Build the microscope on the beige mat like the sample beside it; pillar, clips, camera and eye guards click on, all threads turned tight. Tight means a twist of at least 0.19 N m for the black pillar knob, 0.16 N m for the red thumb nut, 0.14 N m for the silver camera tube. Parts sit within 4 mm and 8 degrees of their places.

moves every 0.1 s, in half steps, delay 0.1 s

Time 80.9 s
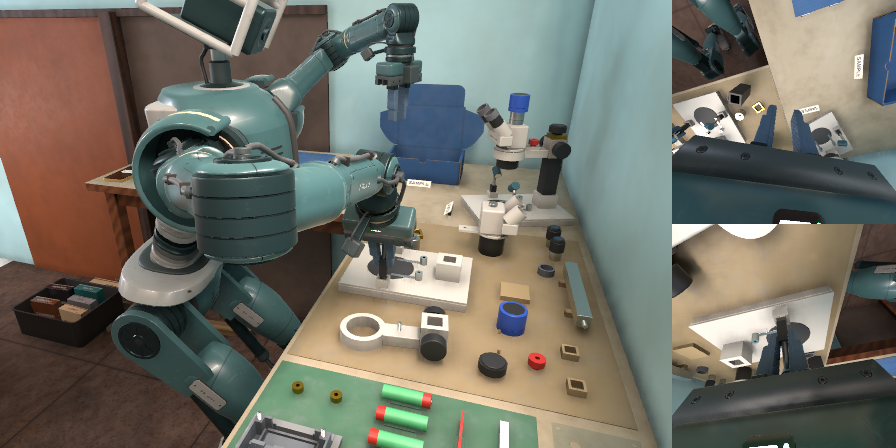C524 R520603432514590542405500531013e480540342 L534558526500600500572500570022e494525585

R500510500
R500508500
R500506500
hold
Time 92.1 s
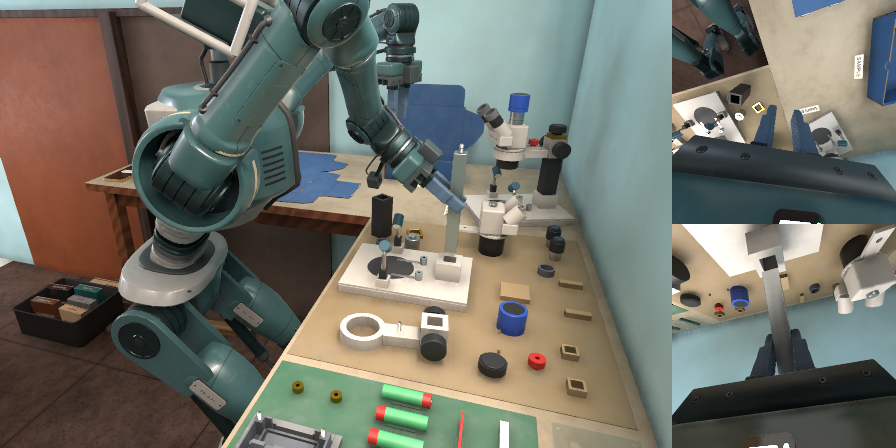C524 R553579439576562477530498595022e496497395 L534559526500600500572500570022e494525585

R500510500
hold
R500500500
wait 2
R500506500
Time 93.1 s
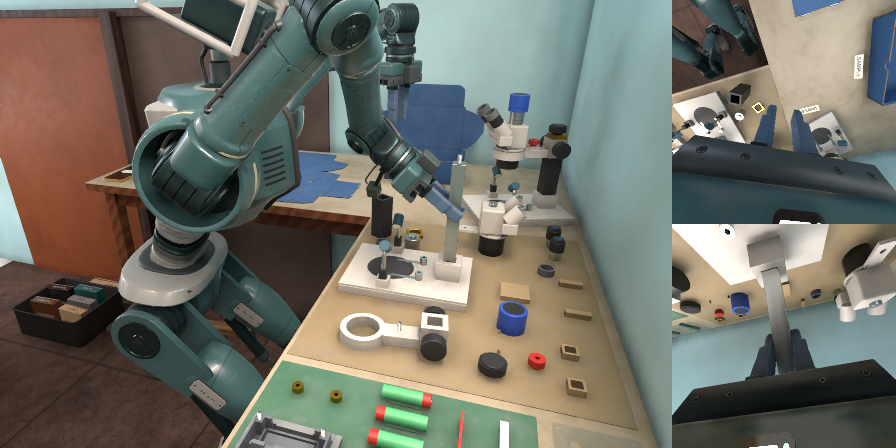C524 R553583439575562477530498595022e499500396 L534559526500600500572500570022e494525585

hold
hold
hold
R499512501
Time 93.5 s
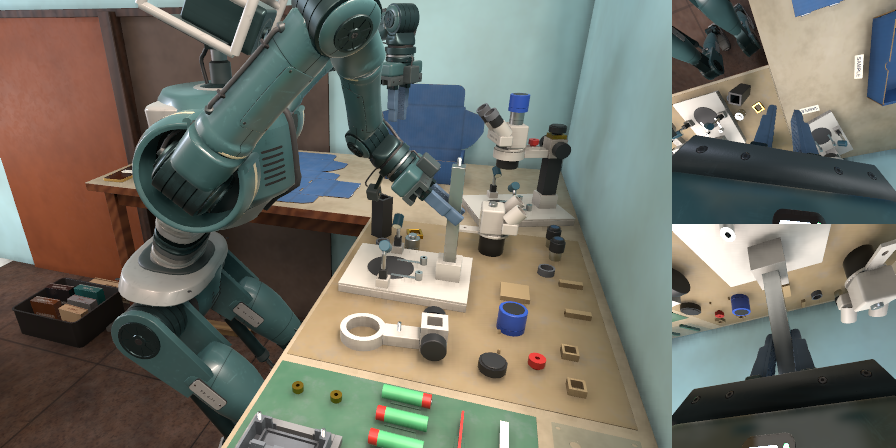C524 R553584439576561477530498595022e499500396 L534559526500600500572500570022e494525585

R499524501
R499528501500498500500e515510513
R497524500e511508512
R499518499500500500500
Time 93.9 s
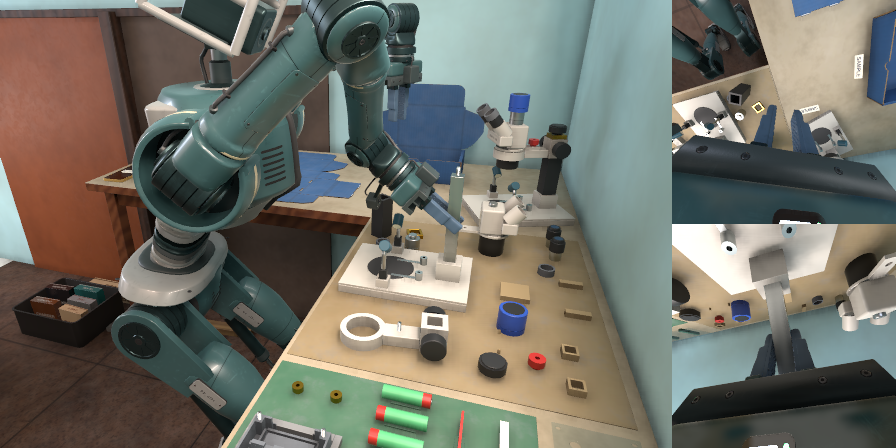C524 R553589439576561478530498596022e502502398 L534558526500600500572500570022e494525585

R500512500
R500506500
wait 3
R500500500
R500504500
R501508499500500503500
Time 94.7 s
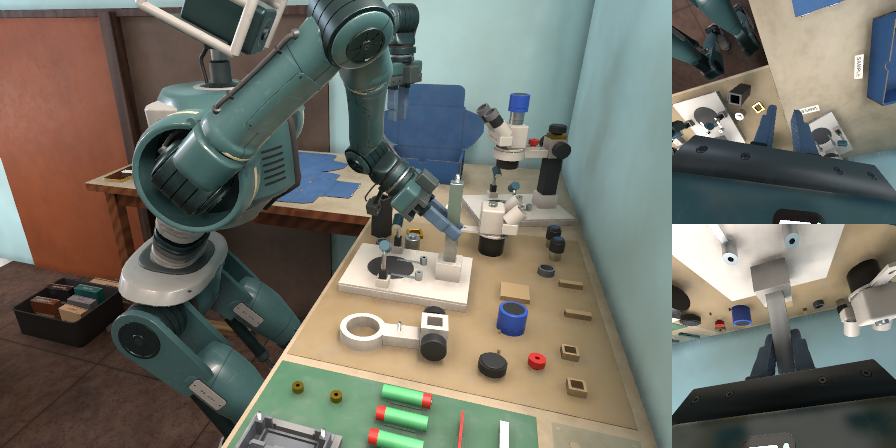C524 R553591439576561478530498595022e504503400 L534558526500600500572500570022e494525585

R504512498
R504518498e515520489
R504520498500500503500e519528482
R505524497502500504500e517526483
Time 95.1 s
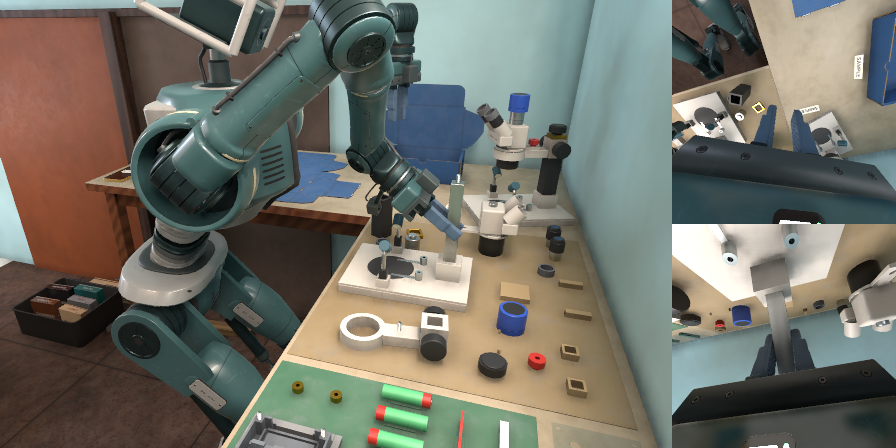C524 R553591439575562477530499595022e505506397 L534558526500600500572499570022e494525585

Re514520491
hold
hold
R500514497501498501500
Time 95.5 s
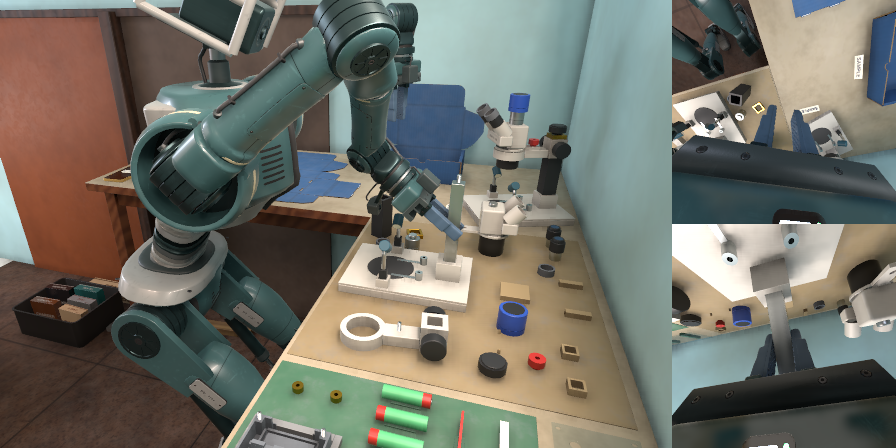C524 R554591439575562477530499595022e506507396 L534558526500600500572499570022e494525585

R499506499501498499500
R497500500499500499500
R497498500
R497496500
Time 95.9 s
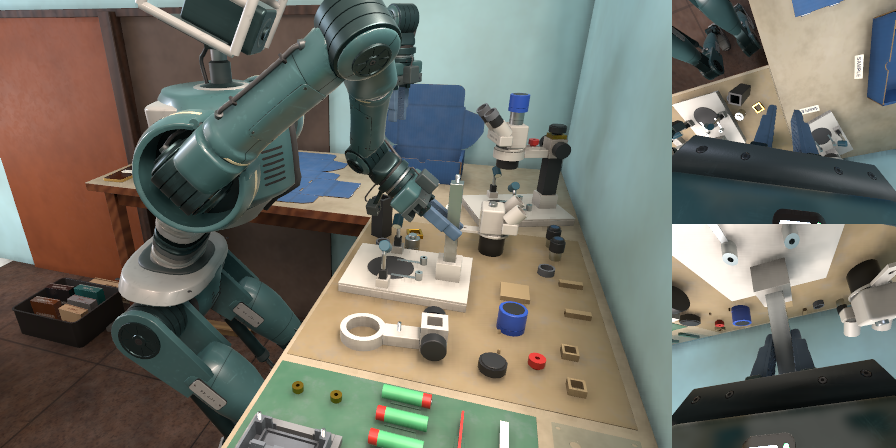C524 R553591439576561477530498595022e506506396 L534559526500600500572500570022e494525585

R497496500500500500500
hold
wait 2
R497496500500500500500
hold
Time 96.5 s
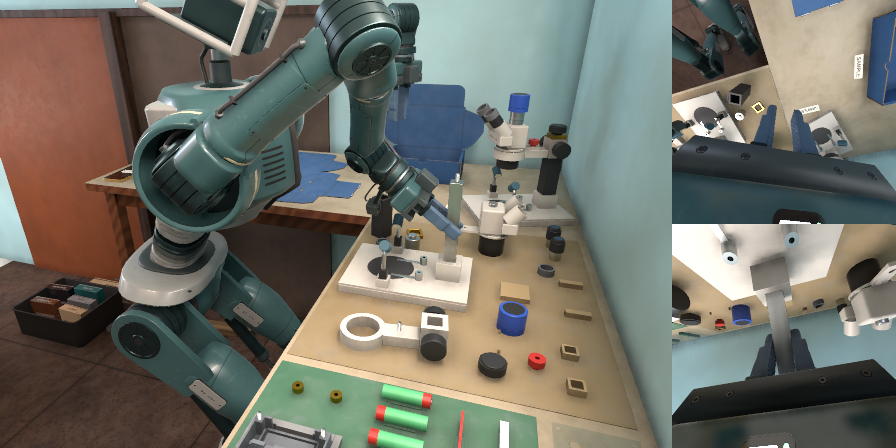C524 R553591439576561477530498595022e505506396 L534558526500600500572500570022e494525585

hold
hold
R500492500
R500488500
R500496500
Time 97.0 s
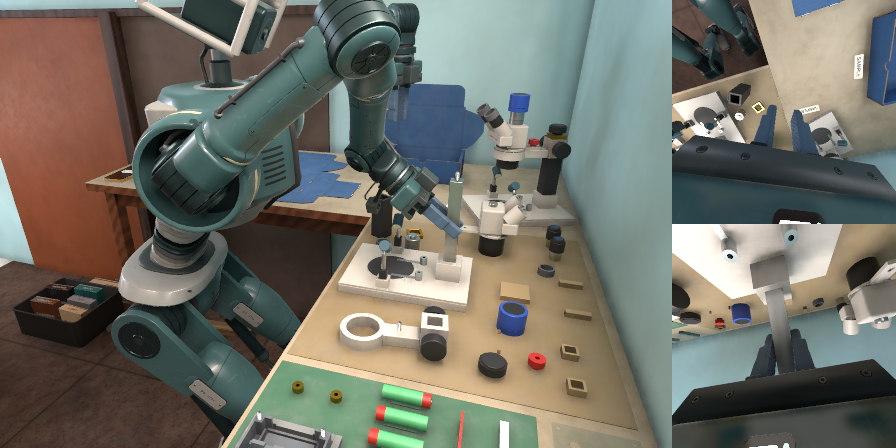C524 R553589439576561477530498595022e505505396 L534558526500600500572500570022e494525585

R500510500
R500510500
R500504500
hold
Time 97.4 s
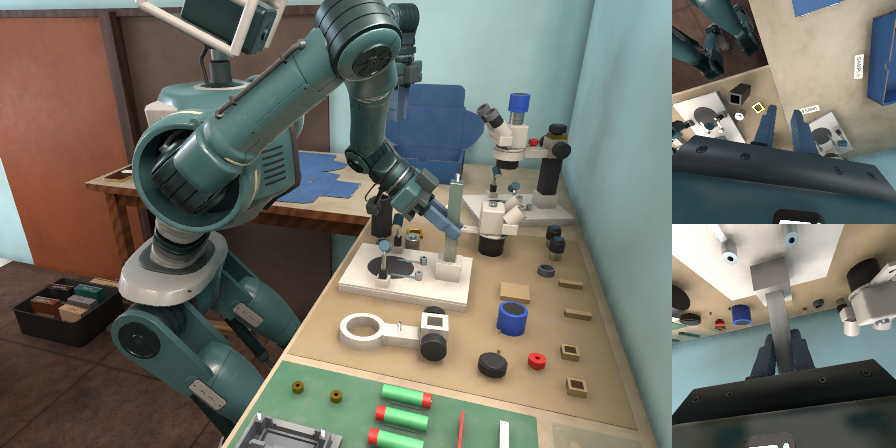C524 R553591439576561477530498595022e506506396 L534558526500600500572500570022e494525585

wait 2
R500500500
R501506499500500503500
R504512498
R504516498500500503500
R505520497e506508503
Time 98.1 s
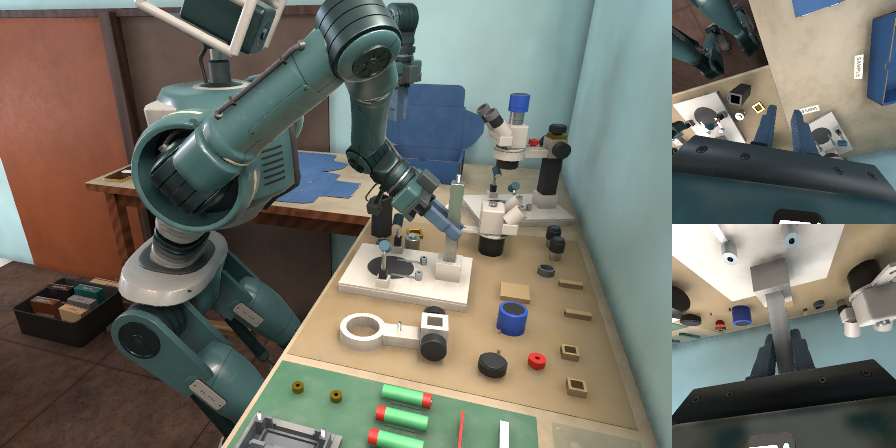C524 R554591439575562477530499595022e506507396 L534558526500600500572499570022e494525585

R505524497502500504500e506508503
R505528497e509512502
R507530495e510514501
Re511514499
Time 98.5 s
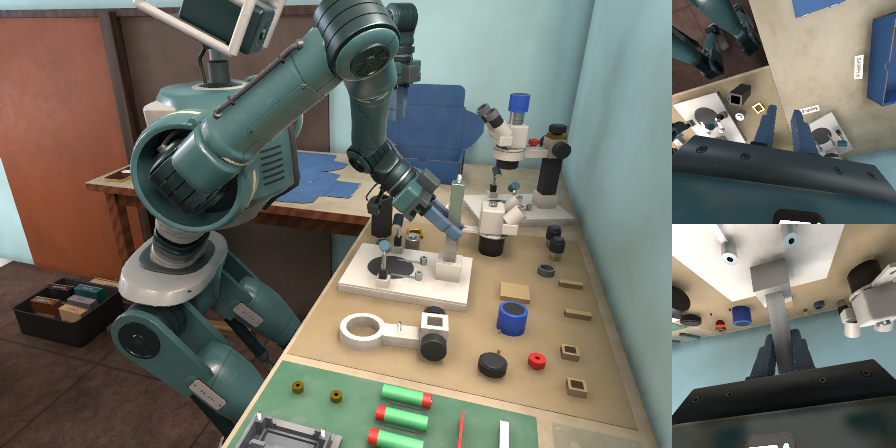C524 R554592439575562477530498595022e506507396 L534558526500600500572499570022e494525585

hold
hold
hold
R504520498
R501512499500498500500
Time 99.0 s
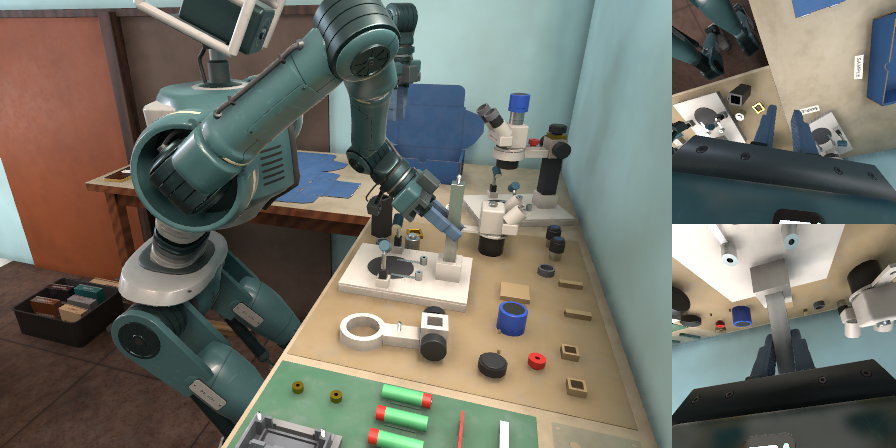C524 R554592439575562477530498595022e506507396 L534558526500600500572499570022e494525585

R499504499
R499498499500500500500
R497496500
R497494500499500499500
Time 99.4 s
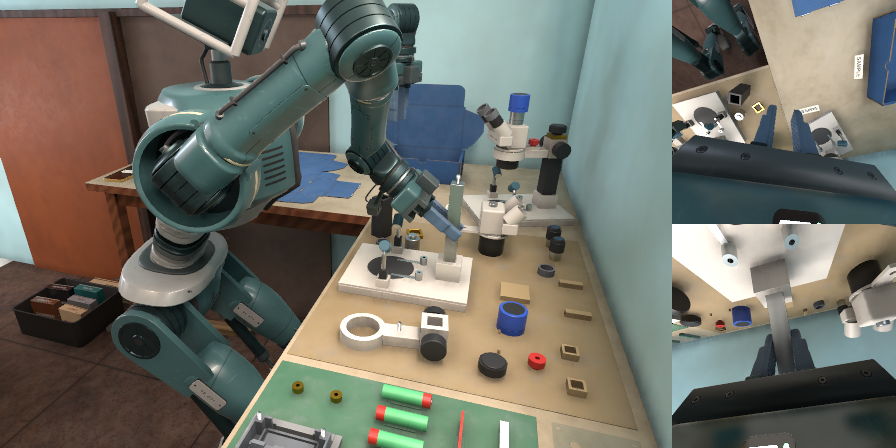C524 R553592439576561477530498595022e506507396 L534558526500600500572500570022e494525585

hold
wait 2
R497496500499500499510
R497496500499500499508
hold
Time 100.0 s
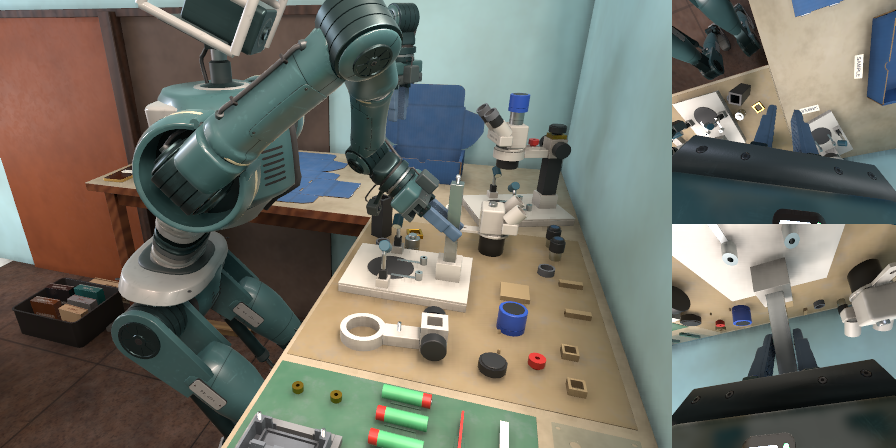C524 R553591439576561477530498595032e506506396 L534558526500600500572500570022e494525585

hold
R500486500 L495510488500500500528
R500460500e477476487 L488524462
R500438500503498503518e460464475 L480538439
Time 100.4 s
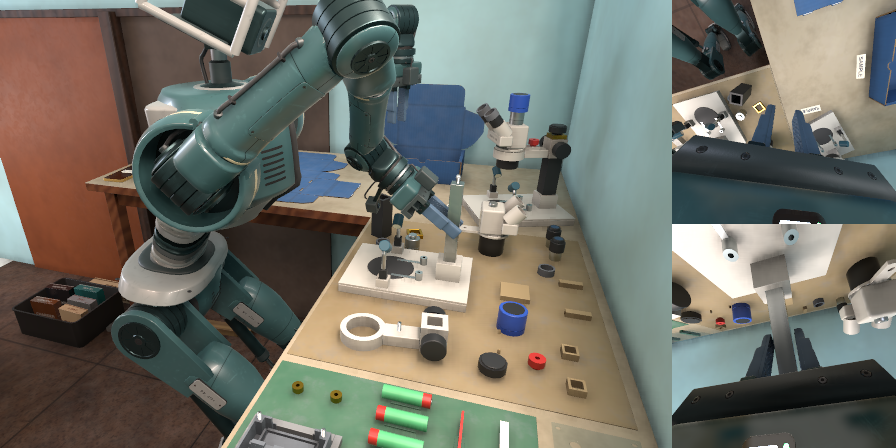C524 R553587439576561477530499595030e503504395 L533561522500600500572499570034e496524584

R500424500505498510500 L474550424
R499418499505498515500 L472556414e540480455
R497420500507498522500 L471556410e545478446
R490428496507498525500 L473556419e545484446
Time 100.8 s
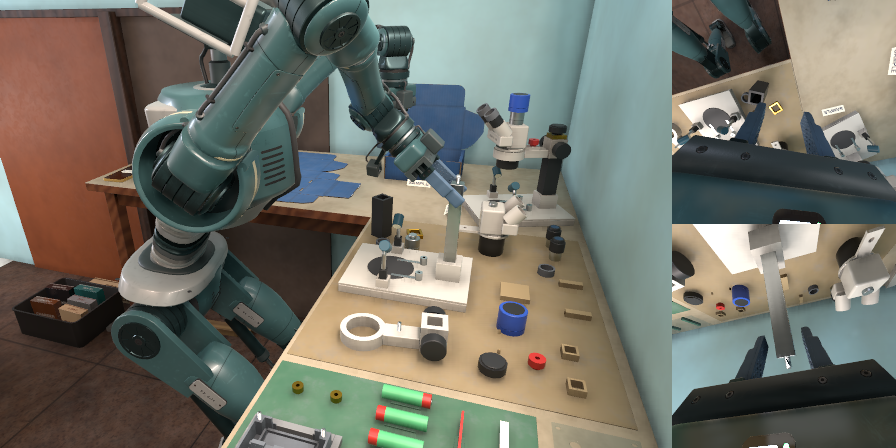C524 R553572439571568480529498596048e495499388 L529571506501600501572499570050e502521578

R481438488507496525500 L479560436e541494451
R470456473507496525500 L488554457e531502466
R459476458507496528500 L492542476e520508480
R449492446507496531500 L497530492e511508494
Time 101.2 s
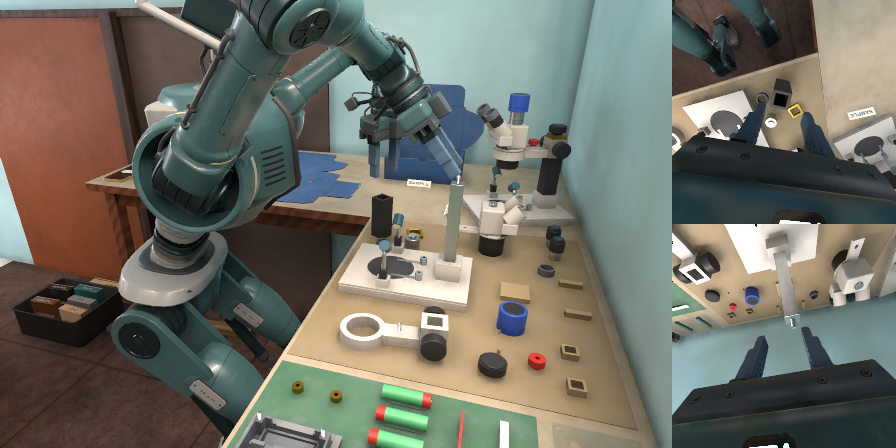C524 R548560435557581485527499596048e487497378 L525583494501600501572499569050e511519567

R440502441509496532500 L500520497
R437508438509496535500 L501512499
R435514434508496536500 L500508500
R435522434508496536500
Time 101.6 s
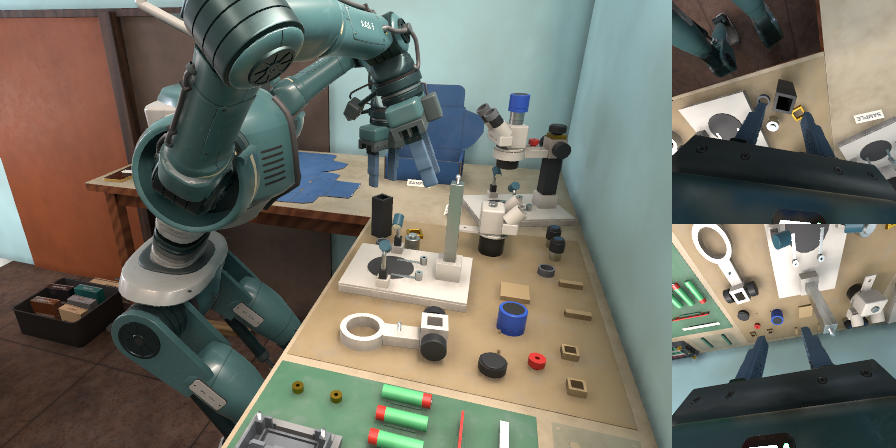C524 R533561419533594493523499597048e477506358 L525587493501600500572499570050e513521566

R433530434508496536500
R437536436508496534500e462548450 L500500500
R446540444504498528500
R458536457503498521500
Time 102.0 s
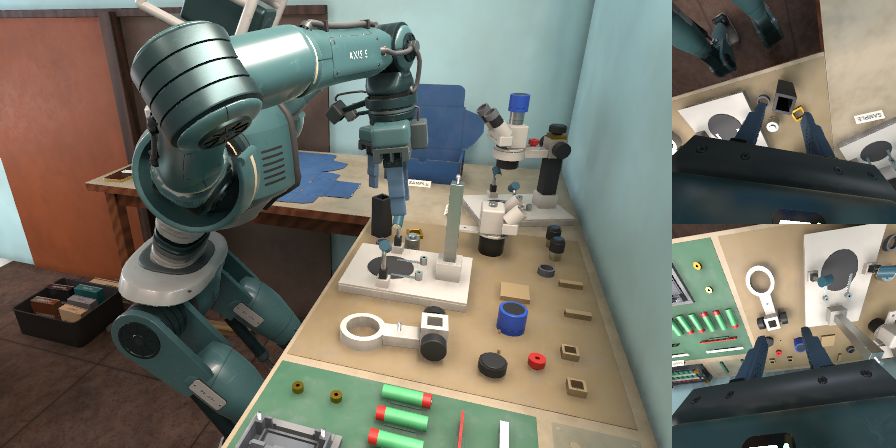C524 R522567407512599499521498598048e471515348 L525587493501600500572499570050e513521566

R471526472501498514500
R483518483500500508500
R491512489
R494508495500500503500
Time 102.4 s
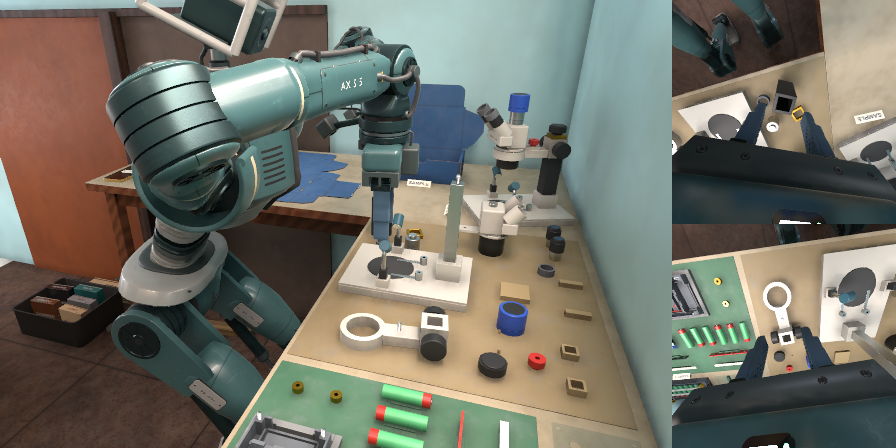C524 R516572401503600500520499598048e467522343 L525587493501600500572499570050e513521566

R496504496
hold
R499502499
hold
hold
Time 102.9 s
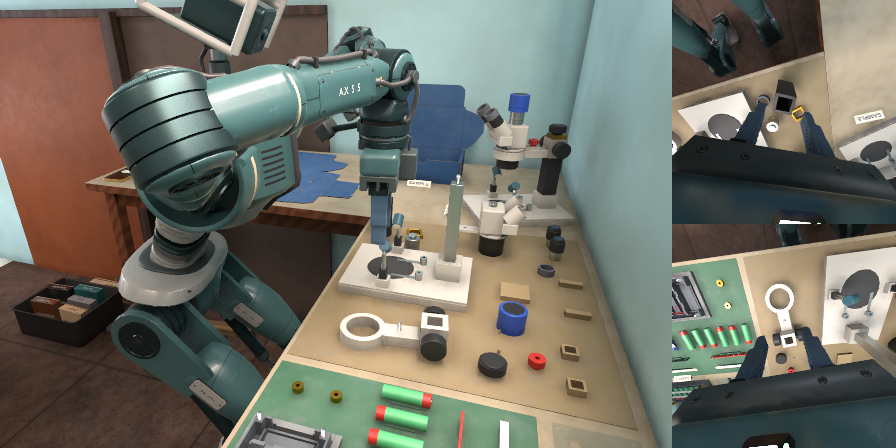C524 R515573401502600500520499598048e466523342 L525587493501600500572499570050e513521566

hold
L500520500
L500538500
L500540500499500501500
L500534500
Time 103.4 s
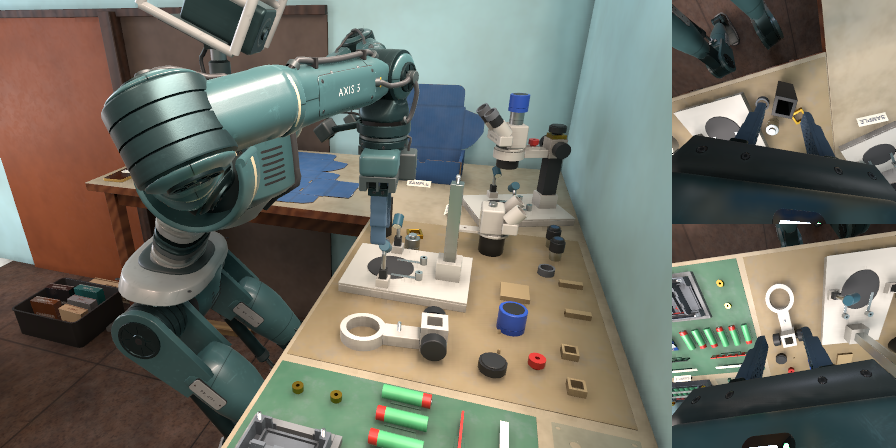C524 R515573401502600500520499598048e466523342 L525591493501600501572499570050e514523566

L500530500
L499526501
L499514501
L500504500
